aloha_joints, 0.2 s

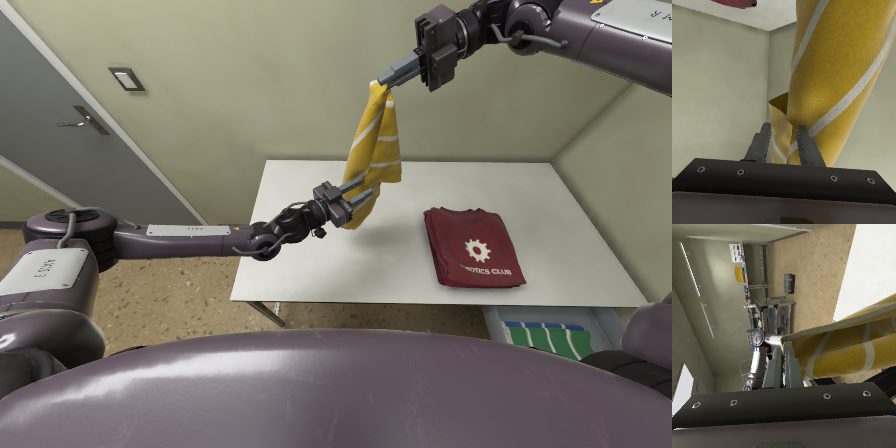R joints 118 41 -121 73 -5 77 -4, 582 -94 1425, -21 88 -42, 9 -41 -91, 3. L joints 64 40 -108 105 33 -4 62, 523 -71 1193, 57 -82 0, 82 57 0, 34. Torso joints 942. Base. Head 0 57. Camera 127 -1 1639, 54 0 -84, 0 -100 0
[1.109, 0.703, -1.889, 1.834, 0.574, -0.073, 1.074, 0.31, 2.059, 0.717, -2.120, 1.272, -0.079, 1.347, -0.076, 0.03, 0.942, 0.000, 0.000, 0.000, 0.001, 1.001]

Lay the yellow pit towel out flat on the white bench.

[1.109, 0.682, -1.880, 1.815, 0.566, -0.079, 1.080, 0.31, 2.059, 0.718, -2.120, 1.272, -0.079, 1.347, -0.075, 0.05, 0.942, 0.000, 0.000, 0.000, 0.002, 1.001]
